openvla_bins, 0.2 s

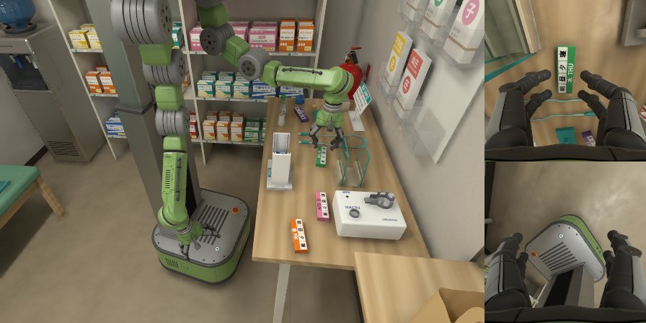R -164 328 1139, 27 61 75, -79 58 -19, 126, tips 18 -74 147, 18 74 147, -18 74 147, -18 -74 147. L 312 -69 1090, 2 75 66, -97 -15 20, 44, tips 18 30 146, 18 -30 146, -18 -30 146, -18 30 146. Base. Camera 1508, -3 -75 -66

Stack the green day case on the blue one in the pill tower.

128 128 128 128 128 128 255 128 128 128 128 128 128 128 128 128 128 128 128 128 128 129 128 128 128 89 128 128 128 128 128 128 128 128 128 128 128 128 128 128 128
